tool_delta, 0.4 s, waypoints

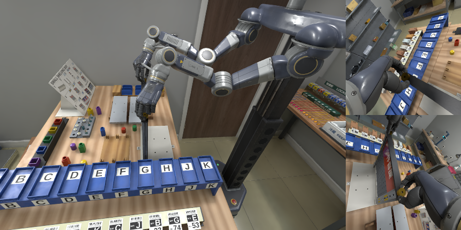R -117 420 850, 0 100 0, -46 0 -89, 20, tips 14 29 124, 24 64 125, 6 64 125, -10 41 58, -21 40 52. L -70 421 534, 0 100 1, 46 -1 89, 20, tips 16 -29 124, 24 -64 125, 6 -63 125, -10 -41 58, -21 -41 53. Base. Camera 1610, 6 61 79, 100 -10 0

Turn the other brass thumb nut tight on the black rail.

R500500500501500595485t503514496i498493498m500494498r500501498l500501499 L498499501500499595485t500486496i499508498m500508497r499499498l500499498 B500500500
